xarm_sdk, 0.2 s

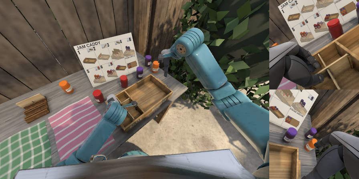R 544 -200 1033, 0 0 -100, 100 0 0, 96, tips 15 -12 123, 21 106 124, 4 106 125. L 414 73 875, 20 -13 -97, -83 -55 -9, 18, tips 15 -30 125, 21 -63 126, 4 -63 125. Base. Camera 128 -6 1396, 60 -5 -80, -8 -100 0
right.set_servo_cartesian([544.3, -200.2, 1032.8, -180.0, 0.0, 90.0])
right.set_gripper_position(850)
right.move_thumb(15.0, -12.0, 123.1)
right.move_index(21.2, 105.6, 124.3)
right.move_middle(4.0, 106.3, 125.3)
left.set_servo_cartesian([414.0, 73.5, 875.1, -174.5, -12.5, -57.7])
left.set_gripper_position(157)
left.move_thumb(15.3, -30.4, 124.6)
left.move_index(21.4, -63.0, 125.6)
left.move_middle(3.9, -63.4, 124.9)
base.move(0.0, 0.0, 0.0)

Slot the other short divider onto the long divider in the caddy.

right.set_servo_cartesian([544.2, -200.2, 1032.8, -180.0, 0.0, 90.0])
left.set_servo_cartesian([416.4, 90.4, 906.1, -174.5, -12.5, -57.7])
left.set_gripper_position(156)
left.move_thumb(15.5, -29.7, 124.8)
left.move_index(21.4, -63.4, 125.4)
left.move_middle(3.9, -63.3, 124.9)
base.move(0.1, 0.0, 0.0)
